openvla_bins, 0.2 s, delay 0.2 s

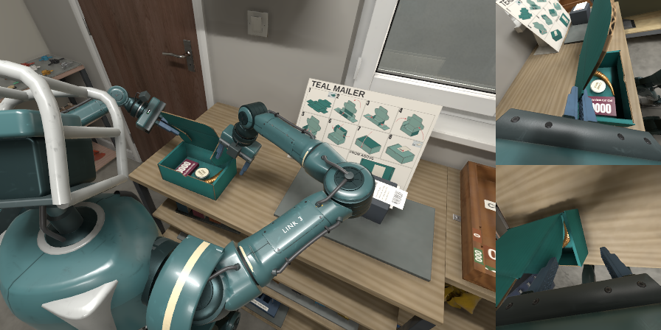R -52 -7 832, -32 57 76, 82 56 -8, 79. L -244 -118 920, 83 49 27, -42 86 -28, 5. Base. Camera 701, -2 -73 -69

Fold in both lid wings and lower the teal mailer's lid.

126 137 128 128 130 127 184 124 139 128 157 137 116 0 128 128 128
